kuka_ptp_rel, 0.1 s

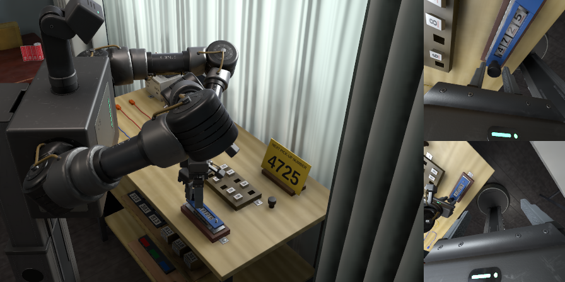R joints 124 17 -101 132 -67 24 -154, 371 -109 332, 0 0 -100, 0 -100 0, 110. L joints 91 14 -119 124 -68 -9 154, 353 148 85, -9 8 -99, -69 -73 0, 36. Torso joints 794. Base. Camera 375 -1055 1164, 3 81 -59, 100 -3 0

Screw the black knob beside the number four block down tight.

R: PTP_REL {A1 -0.03, A2 0.15, A3 -0.05, A4 0.05, A5 0.00, A6 -0.04, A7 -0.11}
L: PTP_REL {A1 -0.17, A2 0.67, A3 -0.01, A4 1.23, A5 0.33, A6 -2.32, A7 0.38}
